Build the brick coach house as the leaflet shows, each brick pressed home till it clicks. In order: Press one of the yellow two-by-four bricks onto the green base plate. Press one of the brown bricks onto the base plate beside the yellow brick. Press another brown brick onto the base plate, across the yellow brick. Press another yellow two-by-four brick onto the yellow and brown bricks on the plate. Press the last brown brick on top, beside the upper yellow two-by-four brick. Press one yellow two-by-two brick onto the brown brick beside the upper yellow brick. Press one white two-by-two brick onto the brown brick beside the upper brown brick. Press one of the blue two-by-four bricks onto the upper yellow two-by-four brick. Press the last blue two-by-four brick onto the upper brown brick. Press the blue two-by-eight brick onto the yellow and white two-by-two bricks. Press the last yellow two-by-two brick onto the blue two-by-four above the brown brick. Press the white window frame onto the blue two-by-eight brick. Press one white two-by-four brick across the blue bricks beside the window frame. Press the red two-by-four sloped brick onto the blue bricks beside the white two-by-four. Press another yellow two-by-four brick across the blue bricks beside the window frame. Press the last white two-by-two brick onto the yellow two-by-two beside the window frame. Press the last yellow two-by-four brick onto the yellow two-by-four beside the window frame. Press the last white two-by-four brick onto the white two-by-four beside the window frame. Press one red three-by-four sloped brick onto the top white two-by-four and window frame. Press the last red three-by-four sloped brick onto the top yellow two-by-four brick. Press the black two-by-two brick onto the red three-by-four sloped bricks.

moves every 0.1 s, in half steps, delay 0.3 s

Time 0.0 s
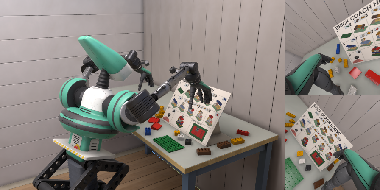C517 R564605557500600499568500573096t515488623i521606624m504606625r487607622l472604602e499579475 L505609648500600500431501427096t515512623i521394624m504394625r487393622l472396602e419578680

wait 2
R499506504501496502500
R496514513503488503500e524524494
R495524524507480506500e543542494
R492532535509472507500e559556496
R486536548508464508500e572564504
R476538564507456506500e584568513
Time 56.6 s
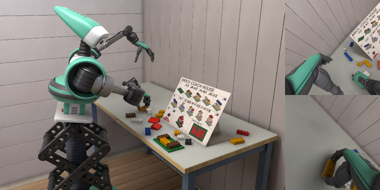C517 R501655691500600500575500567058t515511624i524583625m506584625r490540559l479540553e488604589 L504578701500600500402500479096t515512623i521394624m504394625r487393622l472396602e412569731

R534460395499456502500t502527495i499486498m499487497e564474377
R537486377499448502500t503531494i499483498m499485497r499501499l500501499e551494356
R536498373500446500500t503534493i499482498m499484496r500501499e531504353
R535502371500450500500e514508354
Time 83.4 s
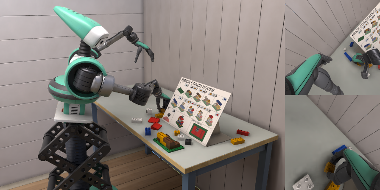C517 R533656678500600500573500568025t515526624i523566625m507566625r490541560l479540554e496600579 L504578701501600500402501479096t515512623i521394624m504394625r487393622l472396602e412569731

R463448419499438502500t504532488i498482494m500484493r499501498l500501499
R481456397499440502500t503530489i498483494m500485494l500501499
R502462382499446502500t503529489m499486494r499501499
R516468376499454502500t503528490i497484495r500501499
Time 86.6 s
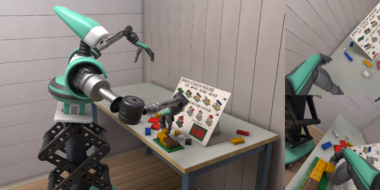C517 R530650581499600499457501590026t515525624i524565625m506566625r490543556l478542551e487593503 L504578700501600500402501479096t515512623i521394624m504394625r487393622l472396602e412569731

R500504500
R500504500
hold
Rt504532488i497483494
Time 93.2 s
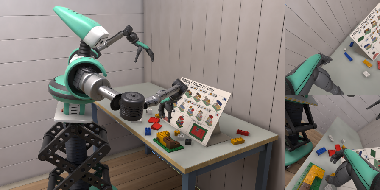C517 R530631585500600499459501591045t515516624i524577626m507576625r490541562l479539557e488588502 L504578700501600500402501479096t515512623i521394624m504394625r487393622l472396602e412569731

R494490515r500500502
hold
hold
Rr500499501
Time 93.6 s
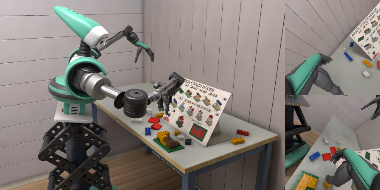C517 R528626593499600499464501593045t515516624i524577626m507577625r490541564l479539559e491587506 L504578701500600500402500479096t515512623i521394624m504394625r487393622l472396602e412569731

hold
B501503503
B504513511
B508527523
B511541536
R498498514 B514553546
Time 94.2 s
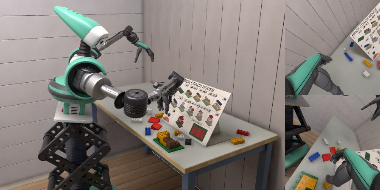C517 R528626594499600499464500593045t515517624i524577626m507577625r490540566l479539559e492587507 L503578701501600500402501479096t515512623i521394624m504394625r487393622l472396602e412569732

B515561553
B516564555
B515562554
B515556550
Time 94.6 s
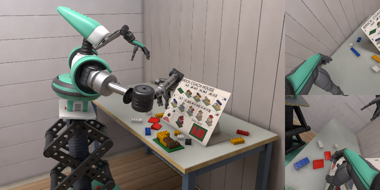C517 R529626624499600500454500589045t515517624i524577626m507577625r490540566l479539559e504587539 L493578728500600500405500468096t515512623i521394624m504394625r487393622l472396602e397569752

B513548543
B510536532
B506522520
hold
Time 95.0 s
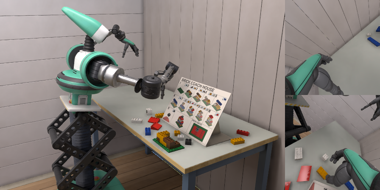C517 R525626663500600499443501582045t515517624i524577626m507577625r490540566l479539559e510587568 L476578761501600500410500456096t515512623i521394624m504394625r487393622l472396602e380569769

hold
hold
hold
hold
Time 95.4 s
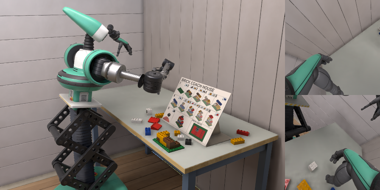C517 R521626681500600498438501578045t515517624i524577626m507577625r490540566l479539559e513587586 L466578776501600500413500450096t515512623i521394624m504394625r487393622l472396602e370569777

hold
hold
hold
hold
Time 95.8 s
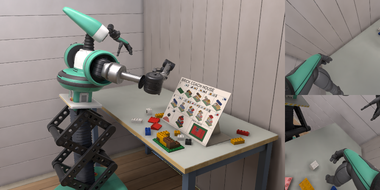C517 R521626680500600499438501578045t515517624i524577626m507577625r490540566l479539559e513587585 L467578775500600500413500451096t515512623i521394624m504394625r487393622l472396602e370569777

hold
R514496508500510500500
R531494515500522500500
R547488524500538500500
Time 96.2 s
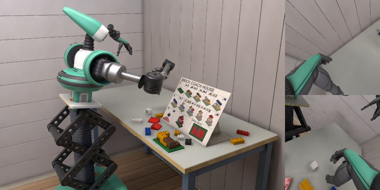C517 R521626680500600499438500578045t515517624i524577626m507577625r490540566l479539559e513587585 L467578774500600500413501451096t515512623i521394624m504394625r487393622l472396602e370569777

R559484527500548500500
R570478532501558498500
R579478535501564498500
R583476538501568498500
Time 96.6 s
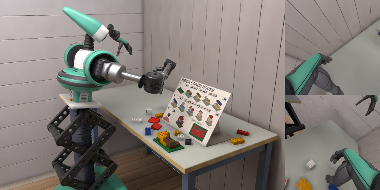C517 R527625682499600499449501586045t515517624i524577626m507577625r490540566l479539559e513586587 L466578775500600500413501451096t515512623i521394624m504394625r487393622l472396602e370569777

R581478536501570498500e510480524
R580480533502572499500e510478524
R581482531502572499500e510480530
R579486529501572498500e511484536
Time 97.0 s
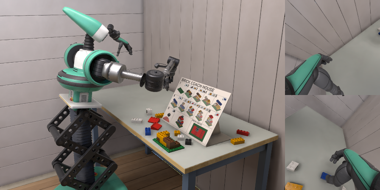C517 R542621689499600499489501599045t515517624i524577626m507577625r490540566l479539559e515585590 L466578775500600500413501451096t515512623i521394624m504394625r487393622l472396602e370569777

R578488526501572498500e509484542
R577492522501574498500e508488546
R575494515501574498500e507486550
R571502508499576498500e506488552
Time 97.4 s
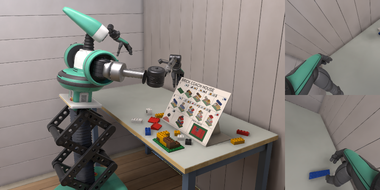C517 R558617695498600500537501593045t515517624i524577626m507577625r490540566l479539559e517581596 L466578775500600500413501451096t515512623i521394624m504394625r487393622l472396602e370569777

R568508503499576496500
R563522499499574498500
R560538494499572498500
R556564493499568498500
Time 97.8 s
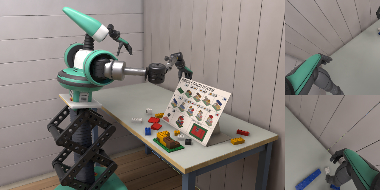C517 R572616698498600501578501563045t515517624i524577626m507577625r490540566l479539559e519578606 L466578775500600500413501451096t515512623i521394624m504394625r487393622l472396602e370569777

R550586493499560498500
R535602495499546498500e485532562
R522602496499530498500e484532549
R511592497501516498500e488532534
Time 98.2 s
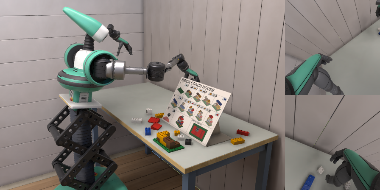C517 R585624697499600501598501518045t515517624i524577626m507577625r490540566l479539559e518579618 L466578775500600500413501451096t515512623i521394624m504394625r487393622l472396602e370569777

R505576497500508500500
R502550499
R500530500
R500512500
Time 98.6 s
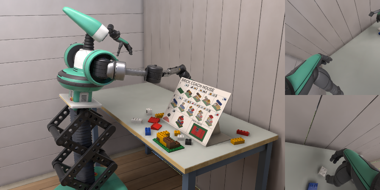C517 R590643697500600500600500494045t515517624i524577626m507577625r490540566l479539559e515586628 L467578775500600500413501451096t515512623i521394624m504394625r487393622l472396602e370569777

hold
hold
hold
hold
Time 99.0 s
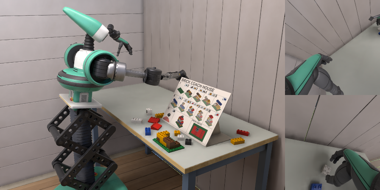C517 R590651697500600500600500493045t515517624i524577626m507577625r490540566l479539559e514589631 L467578775500600500413501451096t515512623i521394624m504394625r487393622l472396602e370569777

R502520494
R502538492498500499500
R502548492
R501540498
R500530500
R500518500
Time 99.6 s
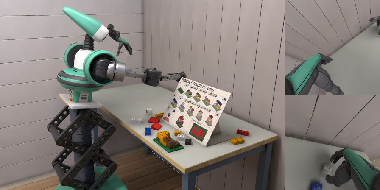C517 R591655696500600500600500493045t515517624i524577626m507577625r490540566l479539559e514591631 L466578775500600500413501451096t515512623i521394624m504394625r487393622l472396602e370569777

hold
hold
hold
R498500499
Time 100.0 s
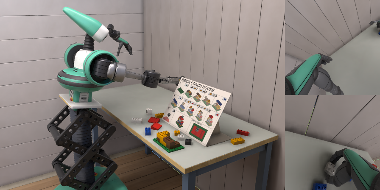C517 R591661696500600499600500493045t515517624i524577626m507577625r490540566l479539559e512593634 L467578775500600500413501451096t515512623i521394624m504394625r487393622l472396602e370569777

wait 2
Rt500506500i500494500m500495500
Rt500511500i500488500m500489500
Rt500512500i500487500m500488500
Rt500510500i500494500m500490500
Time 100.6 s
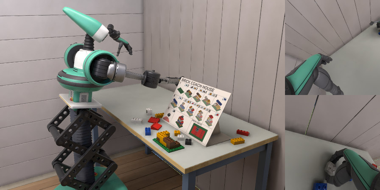C517 R591661695500600499600500493045t515517624i524577626m507577625r490540566l479539559e512594634 L467578775500600500413501451096t515512623i521394624m504394625r487393622l472396602e370569777

R500498500t501506498i499496499m499498499
Rt503523493i498489496m499491496r500501498l500501498
Rt504536485i497481493m499484492r500500497l501500497
Rt505539483i497479493m499482492r500500497
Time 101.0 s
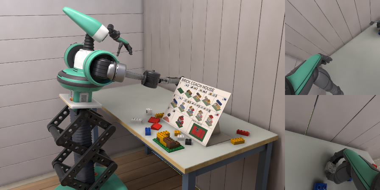C517 R591661695500600499600500493028t515524625i524567626m507567626r490540566l479539559e512593634 L467578775500600500413501451096t515512623i521394624m504394625r487393622l472396602e370569777

Rt505539482i497479492r500500497l501500497
Rm499482492r500500497
Rt504537483r500500497l500500498
Rt504536484m500483492r500500497l500500498
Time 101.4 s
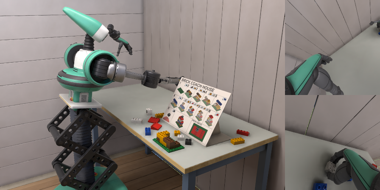C517 R591661695500600499600500493025t515527624i524567626m506567625r490540563l479539557e512593634 L467578775500600500413501451096t515512623i521394624m504394625r487393622l472396602e370569777

Rt504534486i498481493m499484493l500500498
R500498500t504532487i498482494r500501497l500501498
R500488500m499485493l500501498
R498474499t504531488i497483494m499485494
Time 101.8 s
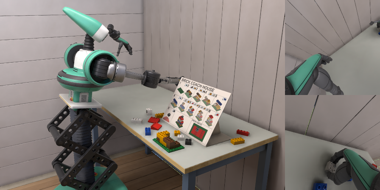C517 R591661696500600499600500493025t514527624i524567625m507567625r490540559l479539554e512593634 L467578775500600500413501451096t515512623i521394624m504394625r487393622l472396602e370569777

R489458503r499501499l500501499
R472448511m499486494
R439448524500498500500
R408456538r500502499l500501499e511480470
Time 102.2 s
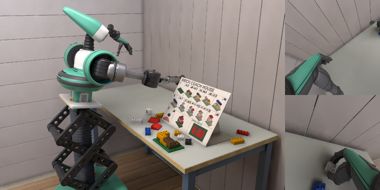C517 R591658696500600499600500493025t514526624i524567625m506567625r491541557l479540552e513593633 L467578775500600500413501451096t515512623i521394624m504394625r487393622l472396602e370569777

R387464547502496501500
R380468551
R377474554499498502500
R375476560
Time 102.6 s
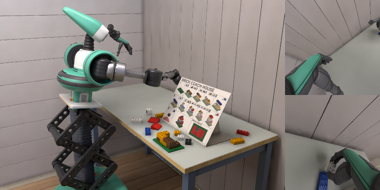C517 R578648701501600500600499494025t515526624i523567625m506567625r490542556l478542551e515590626 L467578775500600500413500451096t515512623i521394624m504394625r487393622l472396602e370569777

R376478565e489496547
R377480567e484494558
R379482568499500502500e477496566
R380482570t503532488i498482494m500485494e469500572
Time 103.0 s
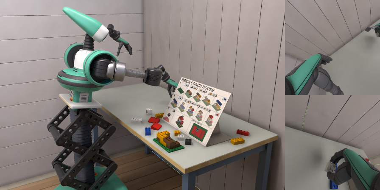C517 R554643712501600500600499495025t515526624i523567625m506567625r490543556l478542550e515589628 L467578775500600500413500451096t515512623i521394624m504394625r487393622l472396602e370569777

R382484571499502502500e461500578
R384484571e454500581
R387484570e450490581
R391486569e446478580
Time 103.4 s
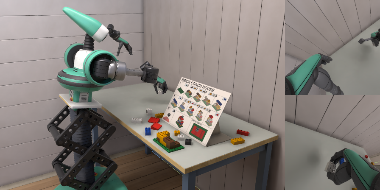C517 R530639726501600500600499495025t514526624i523567625m506567625r490543556l478542550e511588640 L467578775500600500413501451096t515512623i521394624m504394625r487393622l472396602e370569777

R404488560500502500500e444478572
R419490552e446488559
R440492537e457496542
R459494526
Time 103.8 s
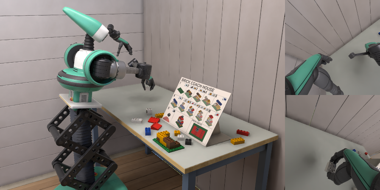C517 R506636742500600499600500494025t514526624i523567625m506567625r490543556l478542550e498585660 L466578775500600500413500451096t515512623i521394624m504394625r487393622l472396602e370569777

R480496511
R493498504502500501500
hold
hold
